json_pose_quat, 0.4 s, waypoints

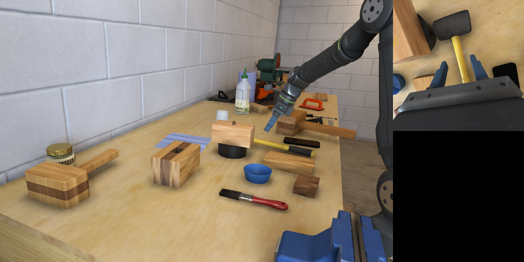R 418 -430 996, 40 0 -91, 0 -100 0, 55. Camera 232 673 1318, 40 -86 -31, -90 -43 3
{"arm": {"position": [0.418, -0.430, 0.996], "rotation": [0.001, 0.978, -0.002, 0.207], "gripper": 0.055}}

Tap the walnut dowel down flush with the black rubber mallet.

{"arm": {"position": [0.439, -0.430, 0.945], "rotation": [0.001, 0.978, -0.002, 0.209]}}
